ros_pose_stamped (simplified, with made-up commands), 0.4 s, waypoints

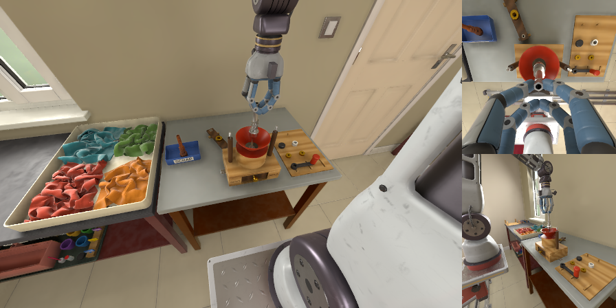R 711 -1 327, -1 0 -100, 3 -100 0, 8, tips 18 -12 147, 18 12 146, -18 6 145, -18 -5 145. Camera 303 174 583, 67 -14 -73, -21 -98 0
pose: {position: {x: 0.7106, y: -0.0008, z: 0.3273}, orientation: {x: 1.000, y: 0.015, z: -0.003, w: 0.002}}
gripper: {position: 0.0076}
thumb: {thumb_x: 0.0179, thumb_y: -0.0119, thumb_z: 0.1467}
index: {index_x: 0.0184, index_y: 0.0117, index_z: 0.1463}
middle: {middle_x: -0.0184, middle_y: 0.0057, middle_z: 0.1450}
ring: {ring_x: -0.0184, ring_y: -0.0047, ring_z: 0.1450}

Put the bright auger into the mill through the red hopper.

pose: {position: {x: 0.7098, y: -0.0003, z: 0.2727}, orientation: {x: 1.000, y: 0.016, z: -0.002, w: 0.002}}
gripper: {position: 0.0000}
thumb: {thumb_x: 0.0177, thumb_y: 0.0045, thumb_z: 0.1385}
index: {index_x: 0.0204, index_y: -0.0118, index_z: 0.1348}
middle: {middle_x: -0.0184, middle_y: -0.0137, middle_z: 0.1343}
ring: {ring_x: -0.0184, ring_y: 0.0147, ring_z: 0.1341}
